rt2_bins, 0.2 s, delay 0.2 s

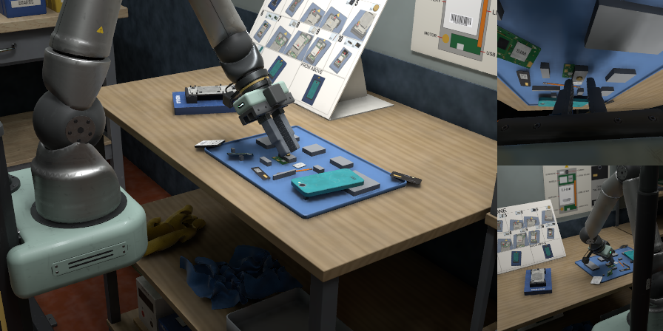R 421 -95 30, 17 -62 -77, 97 26 0, 19. Camera -277 -1045 531, 49 77 -42, 84 -54 0

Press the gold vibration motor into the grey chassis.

0 128 128 128 128 128 128 221
